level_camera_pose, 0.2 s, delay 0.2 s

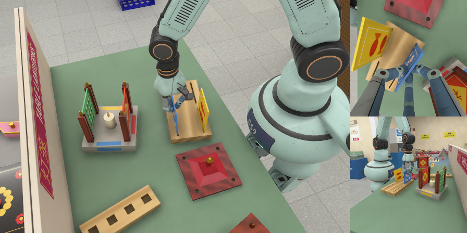R -3 708 613, 9 100 1, -98 9 -15, 7, tips 0 -12 147, 10 7 147, -9 6 147. Base. Camera 1630, 0 78 62, 100 -1 0
R499677403509600501402509485007t500500500i500500500m500500500 B500500500

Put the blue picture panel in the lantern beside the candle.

R499675403509600501402509485000t500504498i495496497m507496497
